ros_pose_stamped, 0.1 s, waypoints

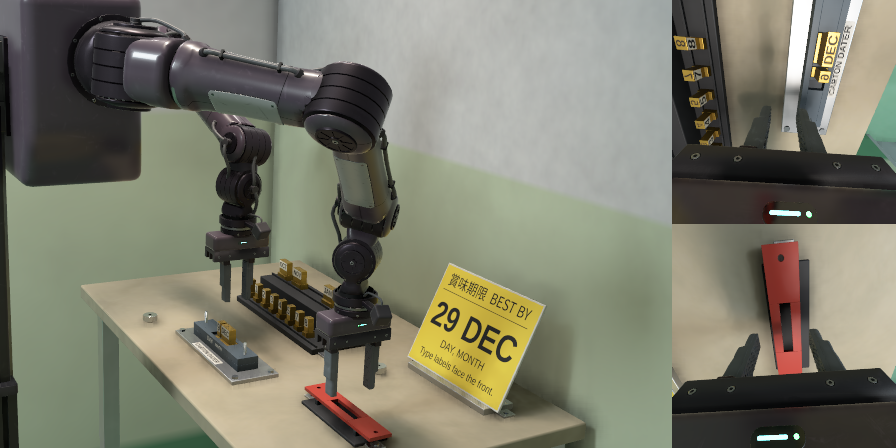R 407 -276 914, 0 1 -100, -100 1 0, 58. L 388 112 945, 0 0 -100, -100 1 0, 30. Base. Camera -331 -1431 1513, 50 83 -24, 86 -51 5
right_pose: {position: {x: 0.4069, y: -0.2764, z: 0.9137}, orientation: {x: -0.705, y: 0.709, z: 0.002, w: 0.002}}
right_gripper: {position: 0.0583}
left_pose: {position: {x: 0.3883, y: 0.1116, z: 0.9449}, orientation: {x: 0.703, y: -0.711, z: -0.002, w: 0.001}}
left_gripper: {position: 0.0300}
base: {forward: 0.0000, left: 0.0000, turn_left: 0.000}

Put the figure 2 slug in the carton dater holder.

right_pose: {position: {x: 0.4077, y: -0.2770, z: 0.9131}, orientation: {x: -0.705, y: 0.709, z: 0.002, w: 0.001}}
left_pose: {position: {x: 0.4398, y: 0.1571, z: 0.9408}, orientation: {x: 0.700, y: -0.714, z: 0.000, w: -0.001}}
base: {forward: 0.0005, left: -0.0001, turn_left: 0.000}
